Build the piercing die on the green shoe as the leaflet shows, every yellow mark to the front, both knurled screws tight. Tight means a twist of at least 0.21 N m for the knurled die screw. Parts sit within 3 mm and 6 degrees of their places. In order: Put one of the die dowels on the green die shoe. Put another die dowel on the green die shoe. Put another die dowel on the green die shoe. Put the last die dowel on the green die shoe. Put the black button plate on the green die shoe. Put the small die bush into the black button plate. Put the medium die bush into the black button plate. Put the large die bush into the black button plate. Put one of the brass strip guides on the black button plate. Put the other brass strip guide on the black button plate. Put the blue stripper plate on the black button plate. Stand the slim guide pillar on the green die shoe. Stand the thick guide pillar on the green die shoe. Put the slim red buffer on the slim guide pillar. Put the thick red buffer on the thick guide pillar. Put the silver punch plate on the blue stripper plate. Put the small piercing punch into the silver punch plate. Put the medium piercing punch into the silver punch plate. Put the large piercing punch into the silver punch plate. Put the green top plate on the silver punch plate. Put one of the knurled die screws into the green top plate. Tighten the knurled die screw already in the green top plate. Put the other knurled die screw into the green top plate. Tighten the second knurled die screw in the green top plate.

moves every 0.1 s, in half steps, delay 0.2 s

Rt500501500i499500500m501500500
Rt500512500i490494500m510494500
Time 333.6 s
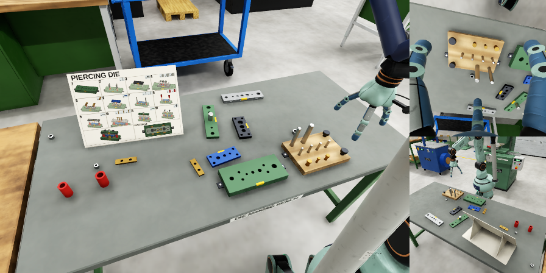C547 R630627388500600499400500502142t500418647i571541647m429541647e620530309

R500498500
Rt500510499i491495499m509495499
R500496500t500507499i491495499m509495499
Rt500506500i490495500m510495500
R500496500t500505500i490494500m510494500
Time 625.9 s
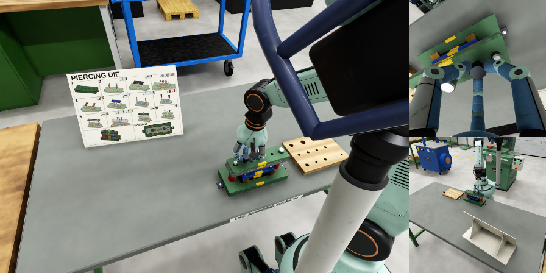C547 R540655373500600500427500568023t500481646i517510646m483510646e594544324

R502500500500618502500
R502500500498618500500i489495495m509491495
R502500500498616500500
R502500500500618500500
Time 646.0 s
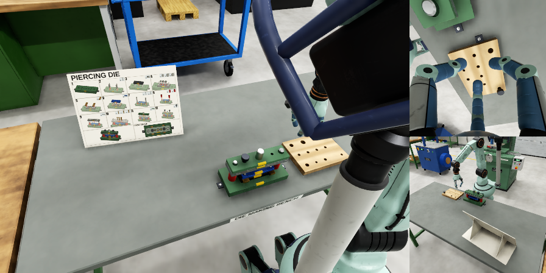C547 R595650403499600500547500588040t500472647i525514647m476514646e594545327

R573518541500454498500
R573518539500454498500
R573518541502454498500
R573520541502454498500
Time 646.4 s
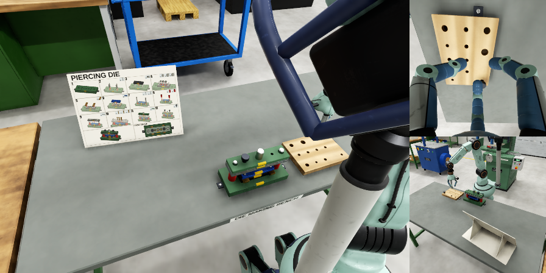C547 R613654412499600500510500600040t500472647i525514647m476514646e597548337

R573520539502454498500
R569520537502456498500
R565522536500458498500
R556534531500466498500
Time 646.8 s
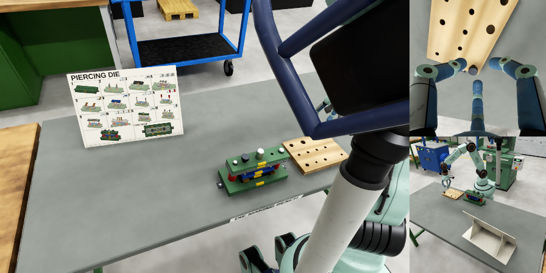C547 R629658421499600500475500597040t500472647i525514647m476514646e602552349

R542544524502474498500
R522546513502486498500
R507542503
R500526500
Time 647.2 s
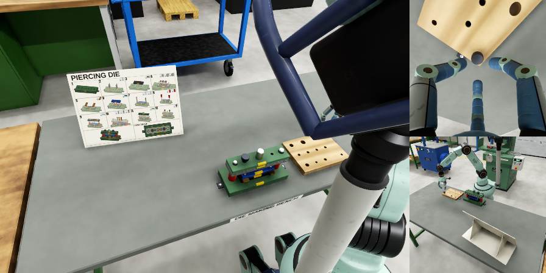C547 R640666427500600500453500588040t500472647i525514647m476514646e609558358

hold
hold
hold
R498518502
R498536502t500503500i497498500m503498500
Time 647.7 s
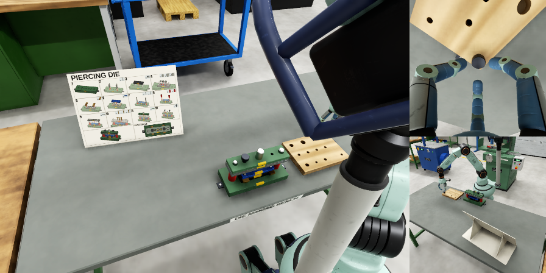C547 R640670427500600500453500588040t500472647i525514647m476514646e610560361

R498542502t500503499i495497498m504498499
R500536500500498500500t500503500i497498500m503499500
R500522500t500504499i495497498m505498498
R500506500t500499500i501501500m499500500
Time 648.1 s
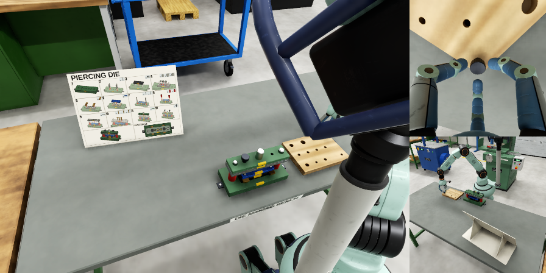C547 R640676428500600500453500588036t500474646i523513647m478513646e611562364

Rt500503499i495497498m505497498
Rt500503501i498499501m502499501
Rt500503501m502499501
Rt500503501i498499502m501499502
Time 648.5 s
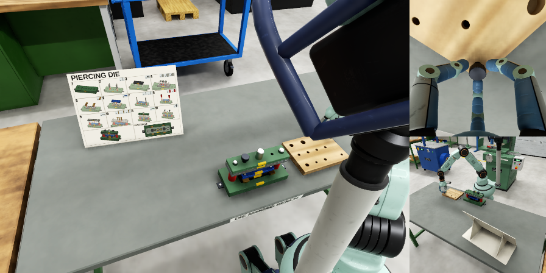C547 R640679428500600500452500588031t500476646i520511646m480511645e611563365

Rt500505500i502501500m498501500
Rt500503500m498501500
Rt500503498i494496497m506497497
Rt500506496i488493495m512493495
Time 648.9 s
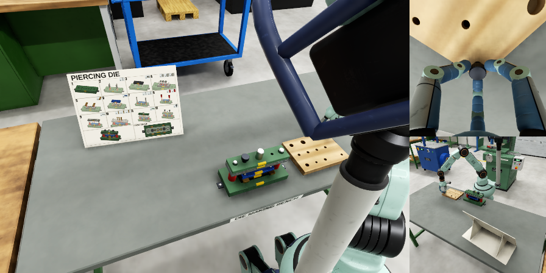C547 R640679428500600500452500588026t500480647i518510647m481511647e611563365

Rt500509495i484491493m515491493
Ri486493494m513493494
hold
hold
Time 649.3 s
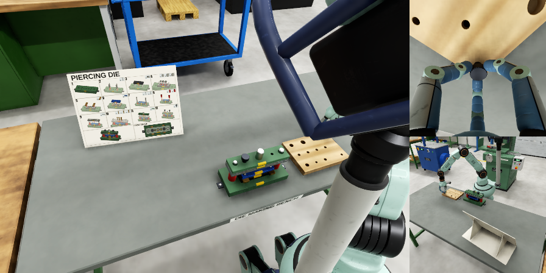C547 R640679428500600500452500588023t500482646i518509646m482510646e611563365

R500488500
R500476500
R500468500
R500464500
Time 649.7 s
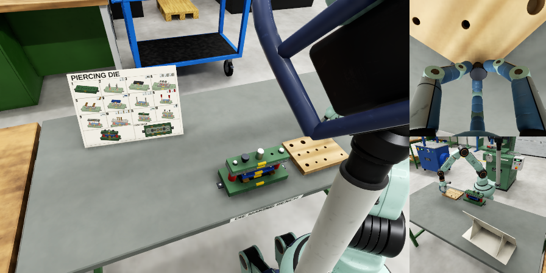C547 R640679428500600500452500588022t500482646i517509646m482509646e611563365

R495456497500496500500
R489448492500488500500
R475456484500474500500
R464468477500460500500
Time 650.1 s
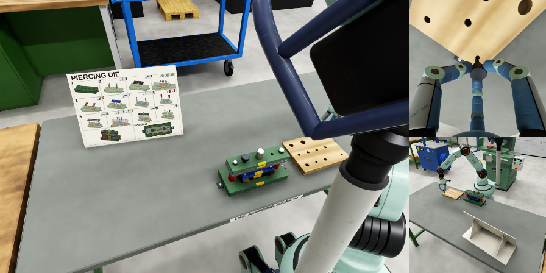C547 R640670428500600500451500587022t500482645i517509646m482509646e610560361

R453478471498450500500
R448480468498446500500
R446480468500442500500
R446482466500442500500
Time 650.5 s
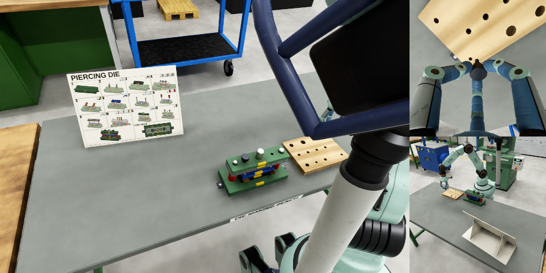C547 R632663423500600500429500570022t500482645i517509646m482509646e605555354

R448482466498444500500
R448482468498442500500
R446482468498442500500
R446482466498442500500
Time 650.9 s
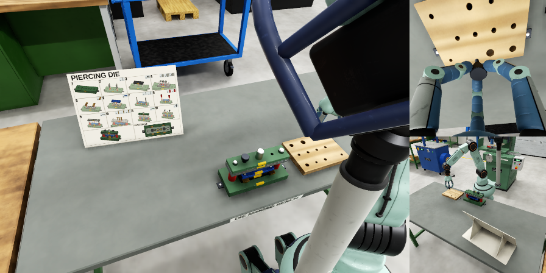C547 R621659416500600500406500533022t500482645i517509646m482509646e600550344

R446480466500442500500
R446480466500442500500
R446480466498442500500
R446482468498442502500t500508497i487492493m513493494
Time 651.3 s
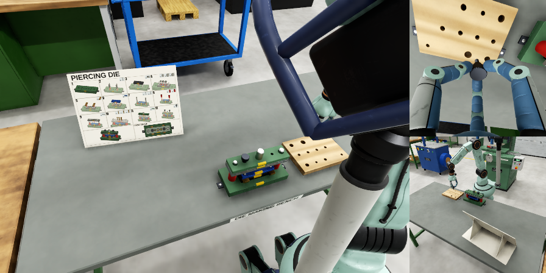C547 R609655408500600500401500490022t500482645i517509646m482509646e596547335

R446482468500442502500
R448482466500444500500
R446480466500442500500
R446482466498442500500
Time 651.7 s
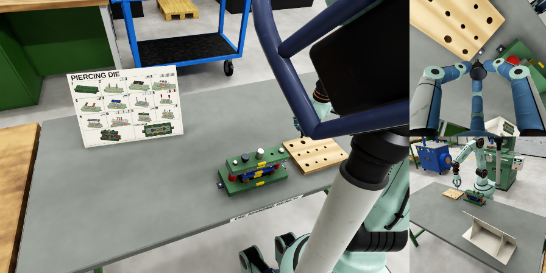C547 R597651401500600500415500448022t500482646i517508646m482509646e594545326

R448482468498444500500
R448482466498442502500
R446480466500442502500
R446480466500444500500
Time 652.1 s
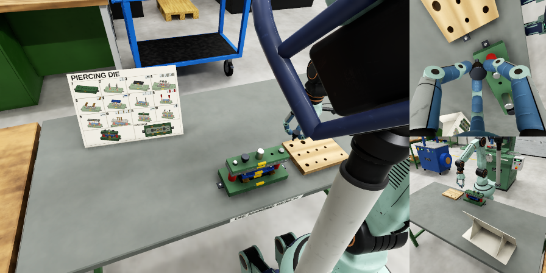C547 R586647394501600500445500416022t500481646i517508646m482509646e595543318

R448482468498444500500
R450486470498446502500
R457498473500454502500
R466514477500464502500
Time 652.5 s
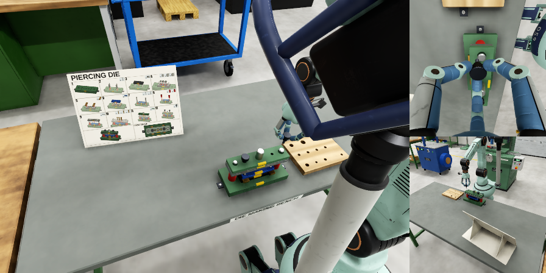C547 R574643387501600500486500401022t500481646i517508646m482509646e598543312

R480530487498478500500
R491538497498490500500m512493494
R498526500
hold
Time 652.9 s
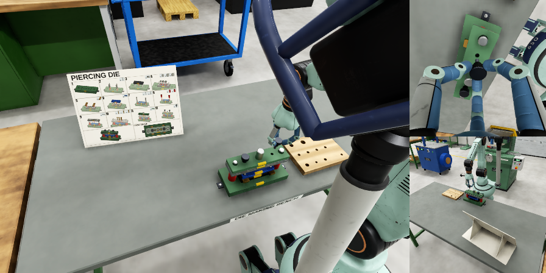C547 R567645382501600500514500401022t500481646i517508646m482509646e600543313

hold
hold
R498504502498500500500
R498510502494500499500
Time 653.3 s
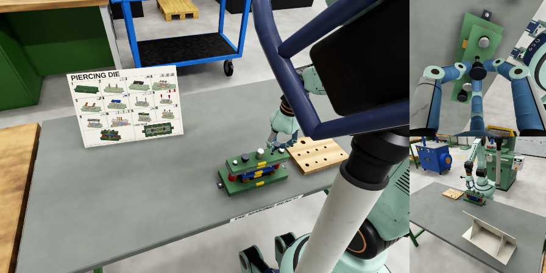C547 R566648382501600499515499401022t500481646i517508646m482508646e599543314

R500516502
R500520502
R500522500
R500522500
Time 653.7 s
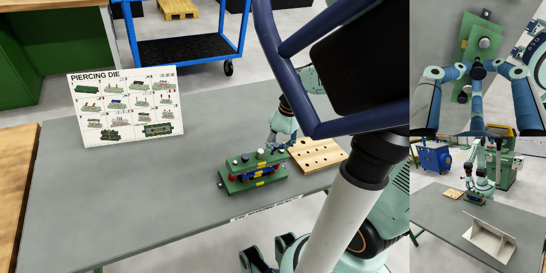C547 R566651382501600497515496401022t500481646i517508646m482508646e598543317

R500514500
hold
hold
hold
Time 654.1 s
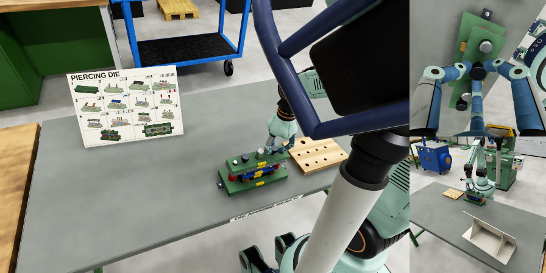C547 R566655382501600496515496401022t500481646i517508646m482508646e597543319

hold
R500500498504528501500i488493494m512493495
R500500498509558503500
R500500498506584501500t500507497i489494494m510494495
R498500498500606500500m508493495
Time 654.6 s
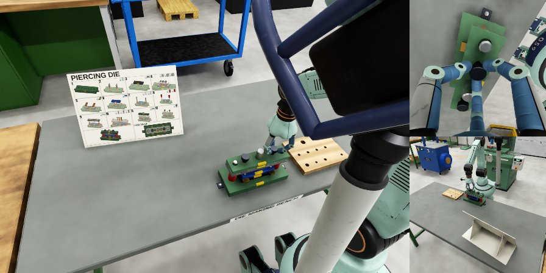C547 R566655382500600498507498400022t500481646i517508646m482508646e597543319

R498502498498616500500t500508496i488497495m507492495
R500500500500616500500
R500500500500616500500
R498500500498618500500
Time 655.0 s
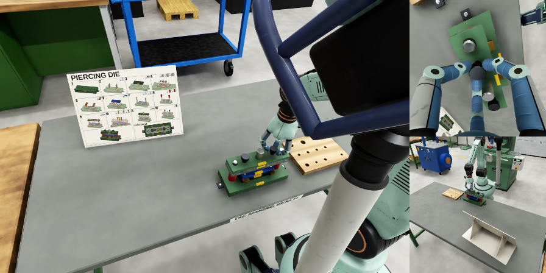C547 R566655382500600500438500422023t500480646i518506646m482508646e598543317

R498500500498618500500
R498500500500616502500
R500500500500616502500
R500500500498618500500
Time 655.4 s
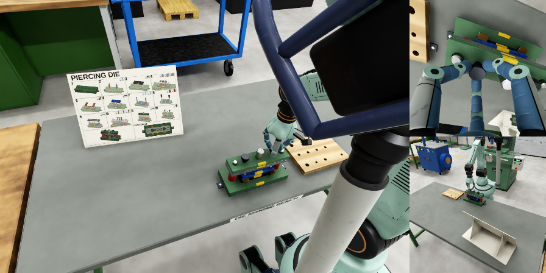C547 R566655382501600500400501499023t500481646i517507646m482508646e598543318

R500500500498616500500
R500500500500616502500
R500502500500618500500t500507497i489500495m508490495
R500500500498618500500
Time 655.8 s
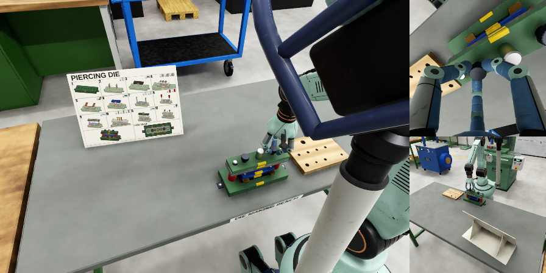C547 R566655382500600500435500576022t500481646i518505646m482510646e598543317

R500500500498616500500
R502500500500618500500
R502500500500616500500
R502500500500616502500
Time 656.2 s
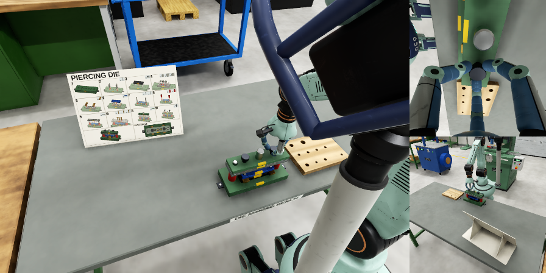C547 R565655382500600499518501598023t500481646i517507646m481508646e597543318

R502500500498616502500
R502500500498618500500
R502500500500616500500
R500500498500616500500
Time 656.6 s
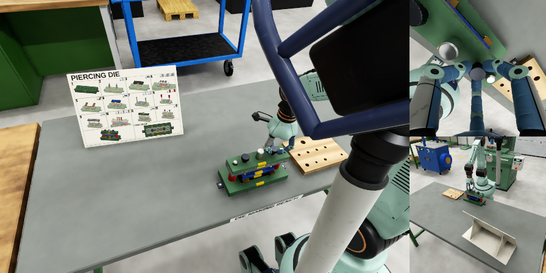C547 R566655382499600499587501549023t500481646i517507646m481508646e598543318

R500500498500618500500
R500500498500612502500
R500500498500594502500
R498500498500570500500
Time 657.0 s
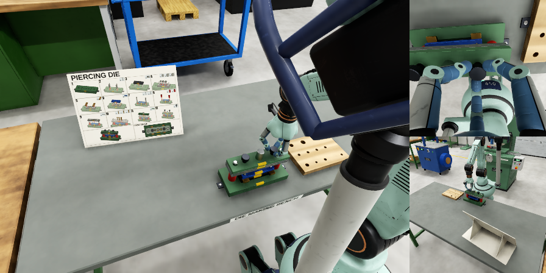C547 R566655382500600500593500464023t500481646i517507645m481508646e598543318

R498500498500538500500
R498500498500512500500
hold
hold
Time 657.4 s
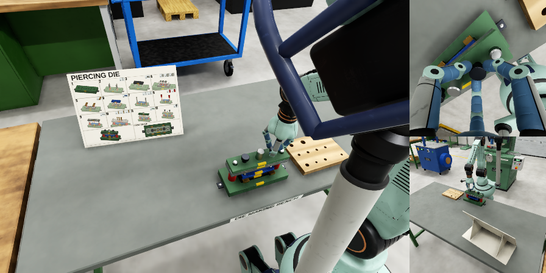C547 R566655382499600501561501421023t500481646i517507646m481508646e598543317

R498492498500488500500t500505498i492498497m508494496
R498484498500470500500t500502499i497499499m503498499
R498484500500434500500t500499500i501500500m499501500
R500492500500404500500t500498500i501500499m498502500
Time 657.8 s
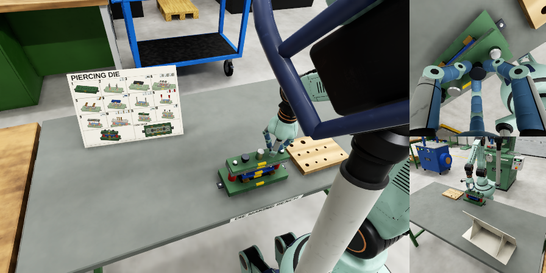C547 R566655382500600500563500422023t500481646i517508646m481508646e598543317

R500498500500390498500
R500500500500388498500m499501500
R500500500500388500500
R500500500500388500500t500499500i501500500
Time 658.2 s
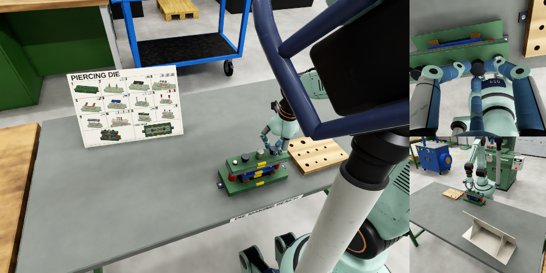C547 R566653382500600500597500475026t500479646i518509646m480508646e598543316

R500500500502388500500
R500500500502388500500i501501500m500501500
R500500500500386500500i501502501m500502501
R500502500500388500500t500499500
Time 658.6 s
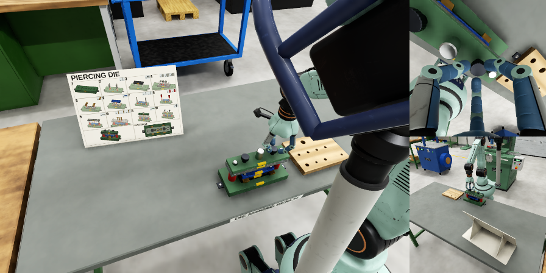C547 R566653382500600500583500556027t500478646i519509645m479509646e598543316

R500502502500386500500i501502501
R500500500500388498500t500499501m500501500
R500498500502388498500
R500500500502388500500
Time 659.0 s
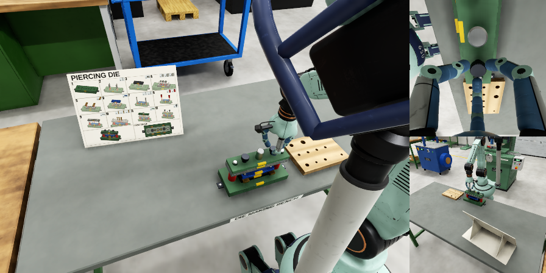C547 R566653382500600499511501599030t500477646i520511646m479511647e598543316

R500500500500388500500
R500500500500388498500
R500500500500388498500
R498500500500388500500
